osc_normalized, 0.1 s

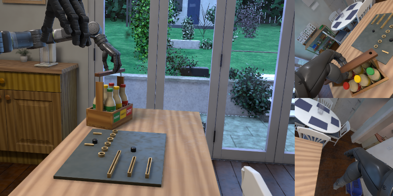R 594 -287 461, 0 0 -100, 94 -34 0, 96, tips 15 -12 123, 21 106 124, 4 106 125, -13 107 122, -28 104 102. L 409 585 269, 1 0 -100, -97 23 -1, 22, tips 14 -28 124, 24 -65 125, 6 -65 125, -10 -43 56, -22 -42 51. Base. Camera 898 -899 494, -19 96 -23, 98 21 4

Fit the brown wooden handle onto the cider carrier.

[-0.002, 0.000, 0.001, 0.000, 0.000, 0.000, -1.00, 0.000, 0.000, 0.000, 0.000, 0.000, 0.000, 0.000, 0.000, 0.000, 0.000, 0.000, 0.000, 0.000, 0.000, 0.000, -0.002, -0.001, -0.007, 0.000, 0.000, 0.000, 0.84, 0.000, 0.000, 0.000, 0.000, 0.000, 0.000, 0.000, 0.000, 0.000, 0.000, 0.000, 0.000, 0.000, 0.000, 0.000, 0.000, 0.000, 0.000]
